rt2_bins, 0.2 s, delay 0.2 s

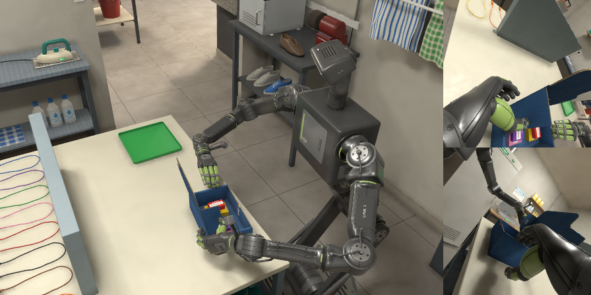R 422 -158 57, 9 69 -72, 9 71 69, 67, tips 15 6 124, 21 87 125, 4 89 126, -12 88 122, -28 90 109. L 537 126 148, -17 -95 -28, -90 3 44, 53, tips 16 -11 124, 21 -78 125, 4 -79 125, -13 -80 121, -27 -82 109. Base. Camera 835 1027 1180, -28 -75 -60, -94 35 0

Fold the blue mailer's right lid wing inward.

0 128 128 128 128 128 128 120 128 128 128 128 128 128 128 128 128 128 128 128 128 128 128 129 133 128 128 128 124 105 128 128 128 128 128 128 128 128 128 128 128 128 128 128 128 128 128 128
